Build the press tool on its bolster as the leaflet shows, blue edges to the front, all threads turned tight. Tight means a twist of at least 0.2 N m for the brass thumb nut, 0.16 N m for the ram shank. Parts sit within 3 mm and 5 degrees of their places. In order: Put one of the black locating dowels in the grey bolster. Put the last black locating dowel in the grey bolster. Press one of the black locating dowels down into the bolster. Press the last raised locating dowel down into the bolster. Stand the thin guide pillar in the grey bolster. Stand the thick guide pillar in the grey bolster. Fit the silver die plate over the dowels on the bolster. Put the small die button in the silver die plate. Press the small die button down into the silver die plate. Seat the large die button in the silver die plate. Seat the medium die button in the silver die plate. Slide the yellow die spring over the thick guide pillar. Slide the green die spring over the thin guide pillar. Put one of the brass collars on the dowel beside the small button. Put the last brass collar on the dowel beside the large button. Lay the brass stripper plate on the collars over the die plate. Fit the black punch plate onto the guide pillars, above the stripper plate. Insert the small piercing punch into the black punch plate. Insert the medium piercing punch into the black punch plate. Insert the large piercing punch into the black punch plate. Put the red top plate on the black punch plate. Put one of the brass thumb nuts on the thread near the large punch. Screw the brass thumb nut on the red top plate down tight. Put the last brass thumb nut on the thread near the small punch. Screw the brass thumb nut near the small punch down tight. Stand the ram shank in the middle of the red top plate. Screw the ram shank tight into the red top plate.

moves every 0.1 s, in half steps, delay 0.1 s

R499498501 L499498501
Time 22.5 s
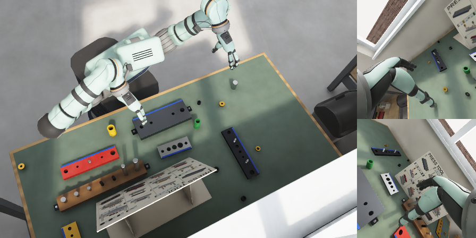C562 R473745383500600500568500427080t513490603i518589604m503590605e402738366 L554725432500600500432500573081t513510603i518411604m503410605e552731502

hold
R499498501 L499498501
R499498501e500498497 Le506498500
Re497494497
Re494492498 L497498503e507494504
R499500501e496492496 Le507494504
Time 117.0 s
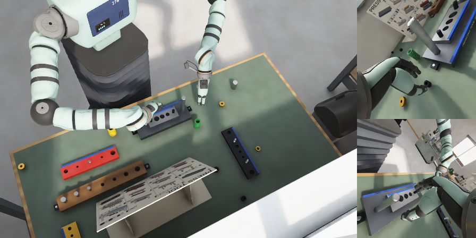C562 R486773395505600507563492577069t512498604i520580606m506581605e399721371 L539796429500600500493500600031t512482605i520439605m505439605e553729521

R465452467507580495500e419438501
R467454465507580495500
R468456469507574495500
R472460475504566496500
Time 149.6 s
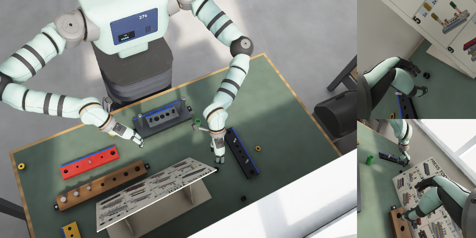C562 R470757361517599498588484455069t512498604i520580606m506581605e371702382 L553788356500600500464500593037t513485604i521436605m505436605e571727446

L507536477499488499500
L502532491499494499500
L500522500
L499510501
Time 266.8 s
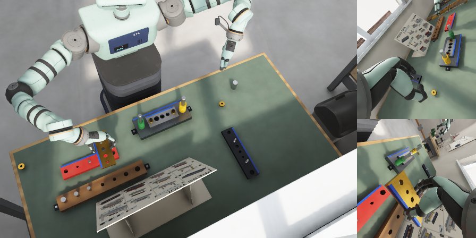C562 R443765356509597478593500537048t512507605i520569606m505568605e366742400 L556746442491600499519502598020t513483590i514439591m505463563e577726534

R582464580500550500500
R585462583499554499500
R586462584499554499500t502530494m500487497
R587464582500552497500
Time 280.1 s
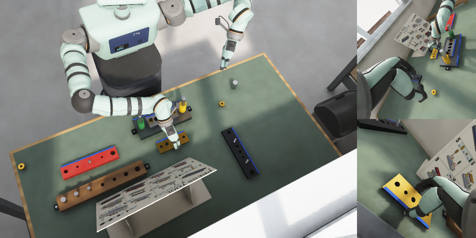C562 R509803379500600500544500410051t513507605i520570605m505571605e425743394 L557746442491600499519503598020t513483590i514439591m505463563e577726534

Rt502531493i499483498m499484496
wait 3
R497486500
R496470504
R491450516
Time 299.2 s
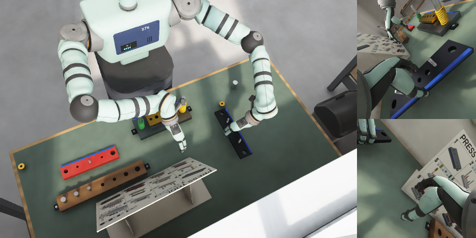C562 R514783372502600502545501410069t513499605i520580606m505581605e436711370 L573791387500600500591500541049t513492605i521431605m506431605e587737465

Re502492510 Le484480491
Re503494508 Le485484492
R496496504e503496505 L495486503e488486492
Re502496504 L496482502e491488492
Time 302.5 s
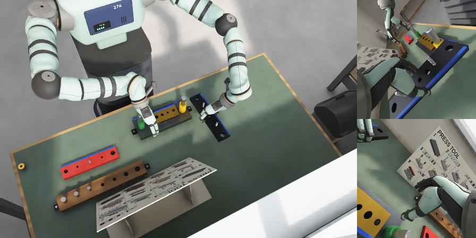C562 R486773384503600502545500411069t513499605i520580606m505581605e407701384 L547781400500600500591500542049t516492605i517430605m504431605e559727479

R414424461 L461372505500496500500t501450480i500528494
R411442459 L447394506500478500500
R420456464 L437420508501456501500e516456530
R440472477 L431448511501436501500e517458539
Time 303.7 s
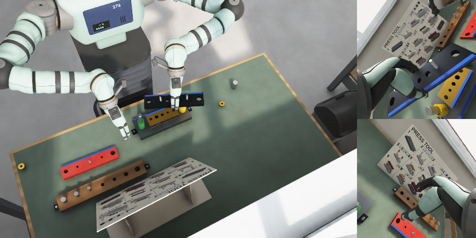C562 R461753372502600502545501411069t513499605i520580606m505581605e378687384 L506757405500600500480500598049t509492604i520432606m507431605e561706477

L455508506500460500500e458496436
L471520506500480500500e471510461
L481530507e483522480
L492526506e490524491
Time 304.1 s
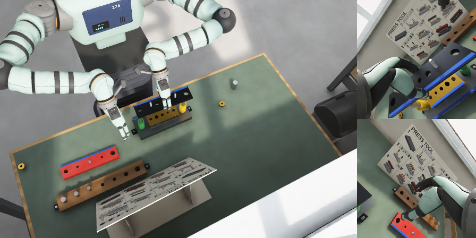C562 R461753372503600502545501411069t513499605i520580606m505581605e378688384 L498763406500600500456500590049t510493605i521432606m507431605e553706463

L499516504t508450480e499514499
L499504504e500506500
Le499500499
hold
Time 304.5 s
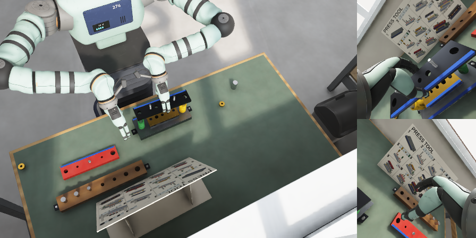C562 R461753372502600502545501411069t513499605i520580606m505581605e378688384 L497768406500600500456500590049t512493605i521432606m507431605e552711462

hold
Lt508449479m497527489
hold
R499496504
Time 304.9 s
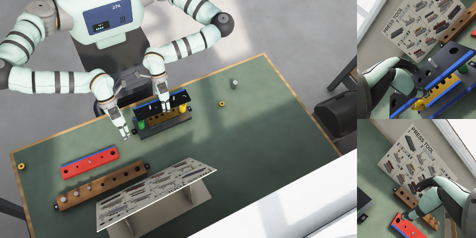C562 R461752372503600502545501411069t513499605i520580606m505581605e377688384 L497768406500600500456500590049t513493605i521432606m506431605e552711462

R500496506
hold
hold
Lt502449480
hold
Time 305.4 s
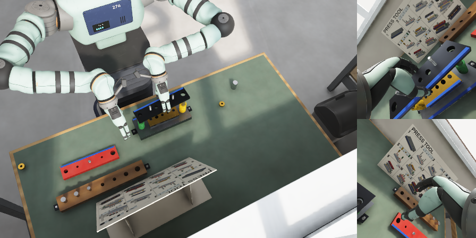C562 R462752372503600502545501411069t513499605i520580606m505581605e378688384 L497768406500600500456500590049t516493605i520431606m505432605e552711462

hold
R497496503
hold
hold
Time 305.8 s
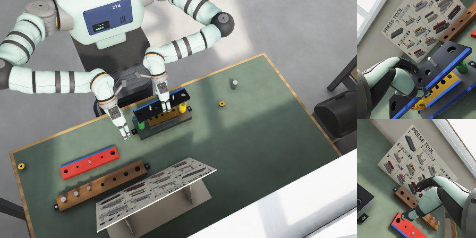C562 R461752372503600502545501411069t513499605i520580606m505581605e378688384 L497768406500600500456500590049t515493605i520431606m505432605e552711462

L499488504497504503500
L500488503496508507500
L500488503498506506500
Lt502449480
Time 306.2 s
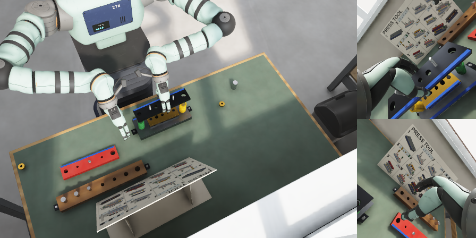C562 R461752372503600502545501411069t513499605i520580606m505581605e378688384 L497768406497600499459500591049t515493605i520431606m505432605e553712464

L499492504
L497498503
L497500503
L497498503
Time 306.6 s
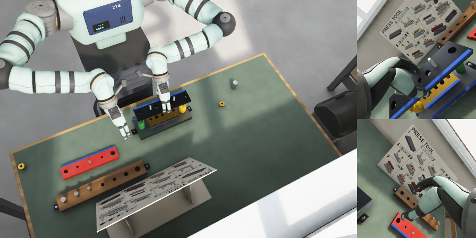C562 R461752372503600502545501411069t513499605i520580606m505581605e378688384 L497769406496600498460500591049t513493605i520431606m505432605e554713465

hold
L500490503
hold
L499488504
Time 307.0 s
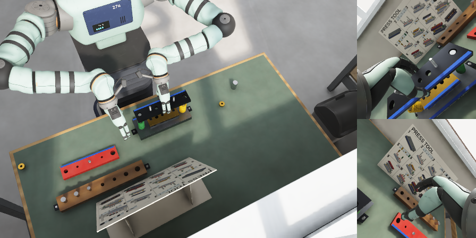C562 R461752372503600502545501411069t513499605i520580606m505581605e378688384 L497770406496600499459500591049t513493605i520431606m505432605e553714465

hold
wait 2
L497482503
L497476503
L499474504
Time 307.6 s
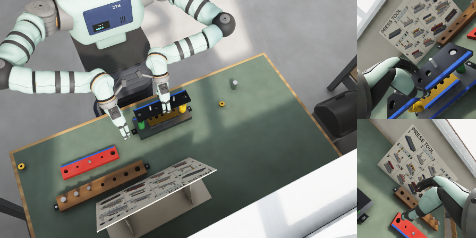C562 R461752372503600502545501411069t513499605i520580606m505581605e378688384 L497770406497600498459500591049t513493605i520431606m505432605e553713465

L499474504
hold
hold
hold
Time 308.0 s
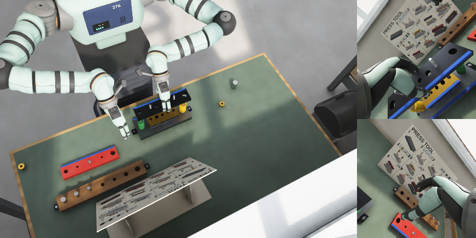C562 R461752372503600502545501411069t513499605i520580606m505581605e378688384 L497767406497600498459500591049t513493605i520431606m505432605e554711465

L499488501
hold
hold
hold
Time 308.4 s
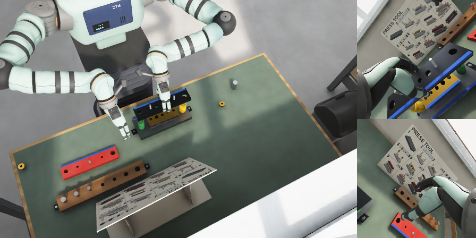C562 R461752372503600502545501411069t513499605i520580606m505581605e378688384 L497767406496600499460500591049t513493605i520431606m505432605e554711465

hold
hold
hold
L497488503498496506500
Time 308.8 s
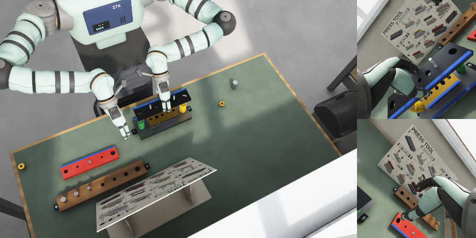C562 R461752372503600502545501411069t513499605i520580606m505581605e378688384 L497767406496600498460500591049t513493605i520431606m505432605e554711465

L497488503495494509500
L499488504496496504500
L499490504499498501500
L497494503
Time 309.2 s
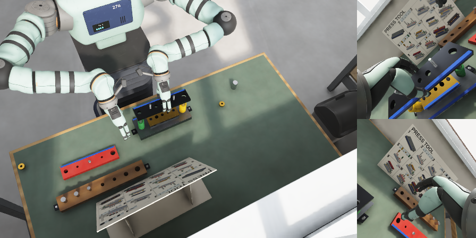C562 R461752372503600502545501411069t513499605i520580606m505581605e378688384 L497767406492600496457500590049t512493605i520432606m505431605e554712466

L497500503
L499502504
L499500504
hold
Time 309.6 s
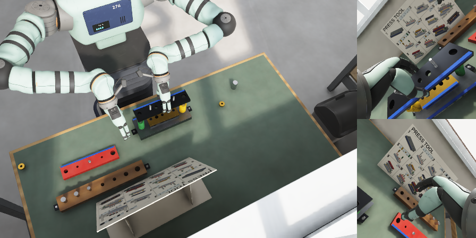C562 R461752372503600502545501411069t513499605i520580606m505581605e378688384 L497770406492600496457500590049t512493605i520432606m505431605e554714466

L497490503
hold
hold
hold
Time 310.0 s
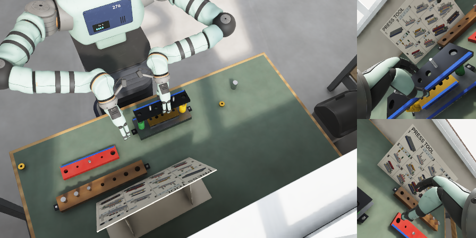C562 R461752372503600502545501411069t513499605i520580606m505581605e378688384 L497770406492600496457500590049t512493605i520432606m505431605e554715466

L500496503501500499500
L500506503501498499500
L497516503
L497524503
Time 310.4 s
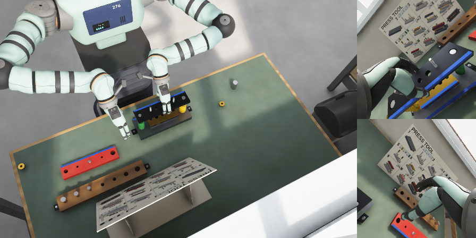C562 R461752372503600502545501411069t513499605i520580606m505581605e378688384 L497773406493600497456500590049t512493605i520431606m505431605e554716466

L500526503
L500524503
L499516501
L497506503
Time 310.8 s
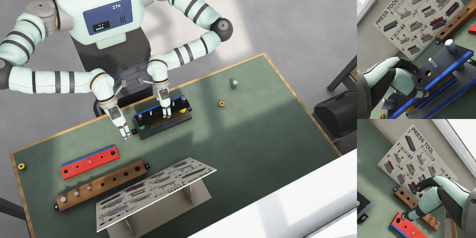C562 R461752372503600502545501411069t513499605i520580606m505581605e378688384 L497781406493600497456500590049t512493605i520432606m505431605e553721466

L499496504
hold
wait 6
L499492504
hold
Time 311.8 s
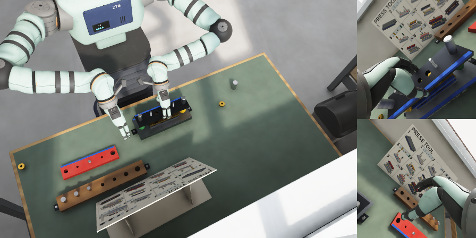C562 R461752372503600502545501411069t513499605i520580606m505581605e378688384 L497783406493600497456500590049t512493605i520432606m505431605e553723466

hold
hold
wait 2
Rt500505500i500495500m500495500 L499498501t501472495i499514498m501514496
Rt500511500i500490500m500489500 Lt501500500i500500501m500501500e498494496
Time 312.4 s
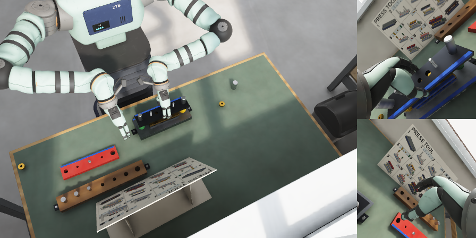C562 R461752372503600502545501411068t513499605i520580606m505580605e378688384 L497783406493600497456500590049t512493605i520432606m505431605e553723466

Rt500511500i500489500m500488500 Lt500501500i500499500m500499500
Rt500511500i500489500m500488500 Lt500501500i500498500m499499500
Rt500510500i500489500m500488500 Lt500501500i500498500m499498500
Rt500509500i500495500m500495500 Lt500501500i500498500m500498500
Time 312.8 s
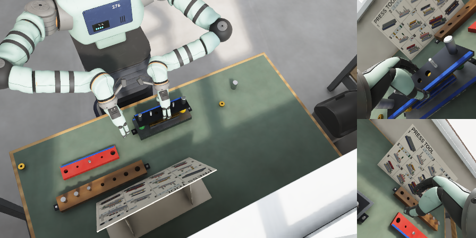C562 R461752372503600502545500411045t513510605i520568606m505568606e378688384 L497783406493600497456500590054t512496604i520429606m505429605e553722466

Rt500502500i500494500m500495500 Lt501507499i500493500m500492500
Rt500503500 Lt501508499i500488499m501487500
Rt500503499i500497499m500497499 Lt501506500m501490500
Rt501513497i499493498m500493498 Lt500501501i500496500m501496500
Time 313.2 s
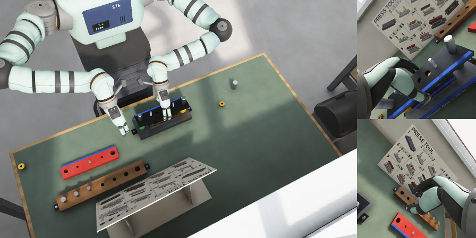C562 R461752372503600502545500411031t513517605i520560606m505560606e378688384 L497783406493600497456500590067t512502604i520422606m505422605e553722466

R493500493t500503500i500498500m500498500 L500488503500502500500i500501500m500502500
R483508480t499498501i500502501m500501501 L500472503499504499500t500498500i500503500
R466522457t499495501e472514502 L512452505497514497500
R448534432499500501500 L529434510497528497500t500499500
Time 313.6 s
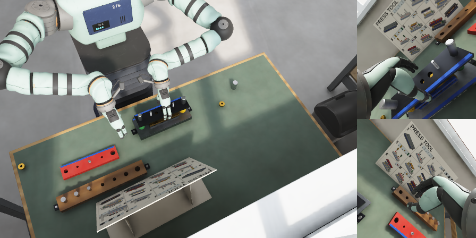C562 R459754368503600502545501411024t513521604i520558605m505558605e376689384 L497779406494600496459501591071t513502605i520420605m505419605e553721466

R437542418 L552426514494540498500
R434544412 L575428518493546499500
R435544411497500500500 L588430521493548499500
R435546411 L592430523493550499500
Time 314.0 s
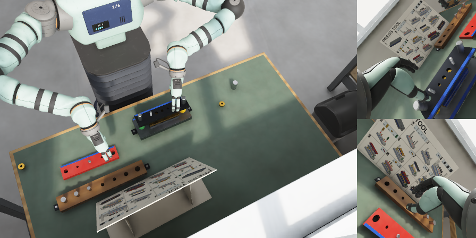C562 R445764349502600502545501411027t513519604i520559606m505559606e366695385 L511764409494600494489505599070t513502605i520420605m505419605e563709482

R435544413497502503500 L592430523492552501500
R438544416 L592430520492550501500
R449548431e505524497 L587434516492544501500
R466552454497500500500 L576442514493540502500
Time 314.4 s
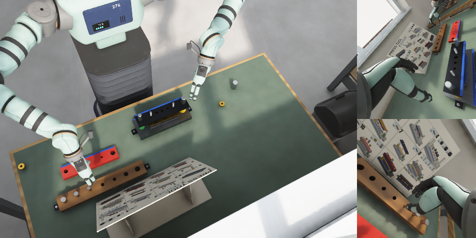C562 R431775330500600501544501410027t513519604i520559606m505559606e361701386 L531749414491599491526511596070t513502605i520420605m505419605e567696506

R484548475 L556456512493532502500
R495538493 L533472511496520502500
R499520501 L517484507499512501500
R499506504
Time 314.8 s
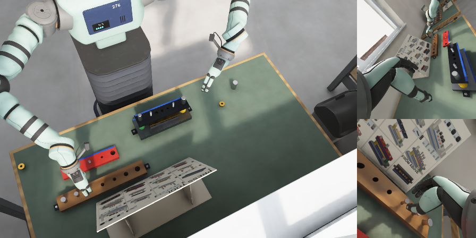C562 R428785325500600500544500410027t513519604i520559606m505559606e364707385 L542741415487599489544516588070t513502605i520420605m505419605e567694512

hold
hold
hold
hold
hold
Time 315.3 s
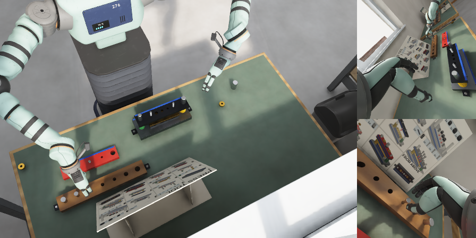C562 R428786325500600500544500410027t513519604i520559606m505559606e364708385 L542740416487599489546516588070t513502605i520420605m505419605e567694512

R500498500
hold
hold
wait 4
R500508503
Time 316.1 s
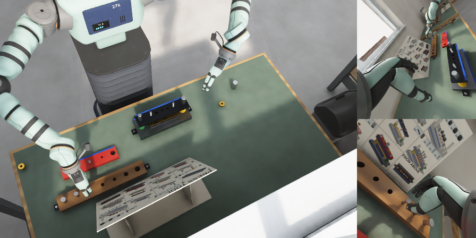C562 R428786325500600500544500410027t513519604i520559606m505559606e364708385 L542740416487599489546516588070t513502605i520420605m505419605e567694512

R500518503
R499522501
R499518501
R500508500
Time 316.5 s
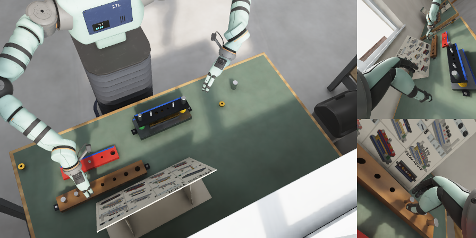C562 R428790325500600500544500410027t513519604i520559606m505559606e365711385 L542741416487599489546516588070t513502605i520420605m505419605e567694512

R499500501
hold
hold
R499498501
hold
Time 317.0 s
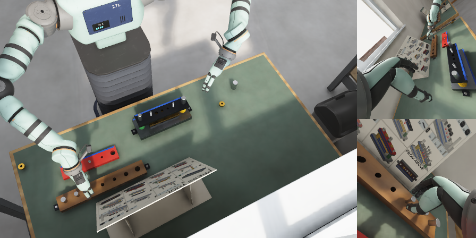C562 R428791325500600500544500410027t513519604i520559606m505559606e365712385 L542740416487599489546516588070t513502605i520420605m505419605e567694512

Rt500503500i500496500m500497500
Rt500505500i500494500m500494500
Rt500505500i500493499
Rt500504500i500493499m500494499
Rt500504500i500494500m500494500
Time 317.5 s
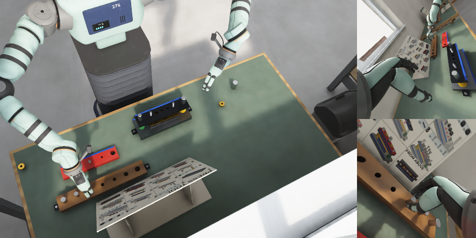C562 R428791325500600500544500410018t513523604i520554606m505554606e365712385 L542740415487599489546516588070t513502605i520420605m505419605e567694512

Rt500504500m500495500
Rt500504500i500496500m500495500
Rt500499500i500494500m500494500
Rt500502499i500498499m500499499
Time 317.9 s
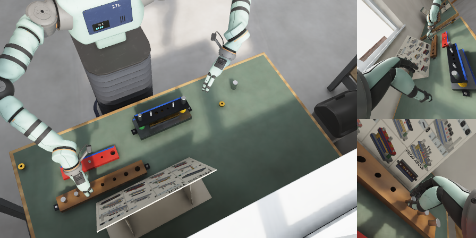C562 R428791325500600500544500410009t513527605i520549606m505548606e365712385 L542740416487599489546516588070t513502605i520420605m505419605e567694512

Rt501508498i499498499m500498498
Rt501513496i499498498m500498497
Ri499496498m500496498
Ri499494498m500495498
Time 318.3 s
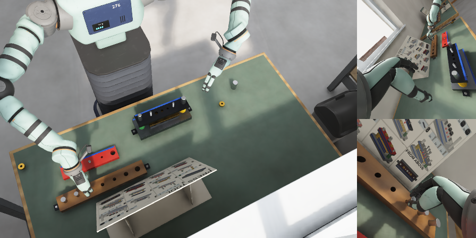C562 R428791325500600500544500410007t513528604i520548606m505548605e365712385 L542741415487599489546516588070t513502605i520420605m505419605e567694512

Rm500494498
hold
hold
R499480501
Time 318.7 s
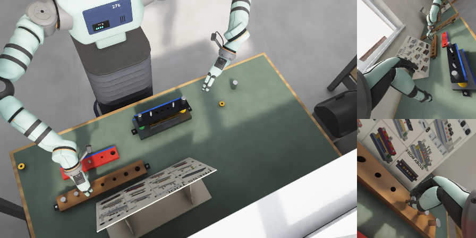C562 R428791325500600500544500410006t513528604i520548605m506547605e365712385 L542740416487599489546516588070t513502605i520420605m505419605e567694512

R500460503
R503438508500498500500
R510424516500496500500
R528426535500494500500
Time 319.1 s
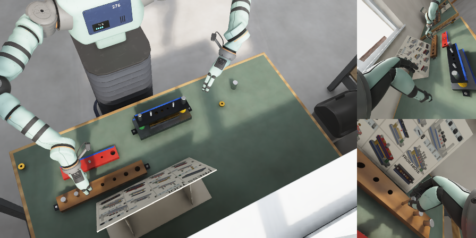C562 R428784325500600500545500411006t513528604i520547605m506547605e363707385 L542741415487599489546516588070t513502605i520420605m505419605e567694512

R547438555501494501500
R563458571501494501500e520470496
R573476583500492500500
R576484589501492499500
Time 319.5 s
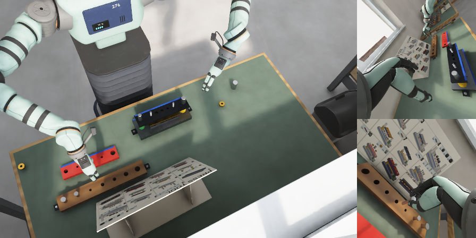C562 R438771336500600500549500413006t513528604i520547605m506547605e364699385 L542740416487599489546516588070t513502605i520420605m505419605e567694512

R576484589501494499500
R576484589500494500500
R575484590501492501500
R575484590503492500500e566490492
